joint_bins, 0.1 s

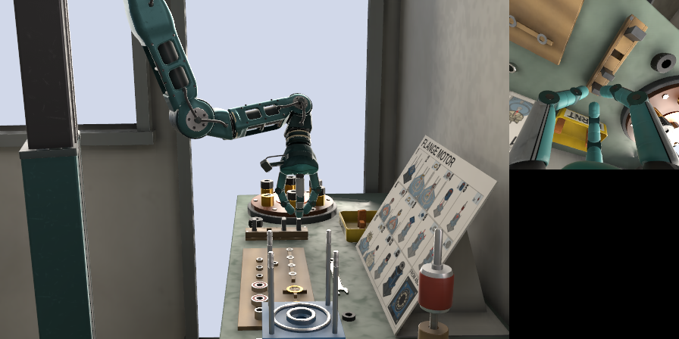R joints -7 13 85 -39 -110 -78, 432 -21 75, 0 0 -100, 25 97 0, 22, tips 0 -19 152, 17 10 152, -17 10 152. Torso joints 777. Camera -9 -1375 505, 23 95 -23, 97 -24 -2

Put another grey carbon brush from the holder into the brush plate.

128 128 125 129 130 130 40 128 128 128 128 128 128 128 128 128 128
